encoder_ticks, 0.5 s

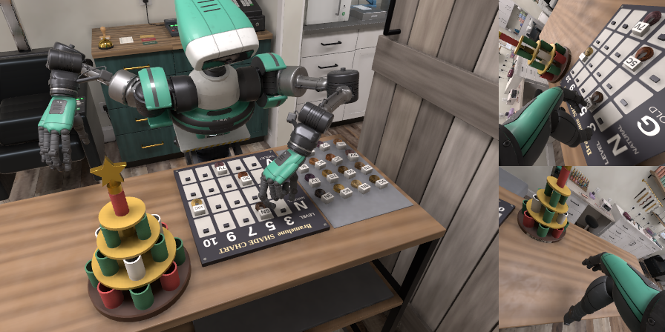R joints 79 131 -32 129 106 -73 35, 369 -436 1023, 1 -1 -100, 92 -38 1, 96, tips 15 -12 123, 21 106 124, 4 106 125, -13 107 122, -28 104 102. L joints 122 29 -91 78 115 -69 -48, 612 23 927, 20 11 -97, 3 99 11, 41, tips 14 -21 124, 26 -81 127, 6 -73 125, -10 -40 66, -22 -39 59. Torso joints 116. Base. Camera 1182 -273 1503, -75 28 -60, 35 94 0
2952,3538,1685,3514,3256,1221,2449,96,15,-12,123,21,106,124,4,106,125,-13,107,122,-28,104,102,3435,2374,1016,2934,3353,1260,1504,41,14,-21,124,26,-81,127,6,-73,125,-10,-40,66,-22,-39,59,116,0,0,2048

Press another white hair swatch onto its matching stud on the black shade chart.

2953,3539,1685,3514,3257,1221,2448,96,15,-12,123,21,106,124,4,106,125,-13,107,122,-28,104,102,3436,2590,1031,3061,3365,1268,1518,38,14,-20,124,24,-73,125,7,-74,126,-10,-40,65,-21,-39,59,115,0,0,2048
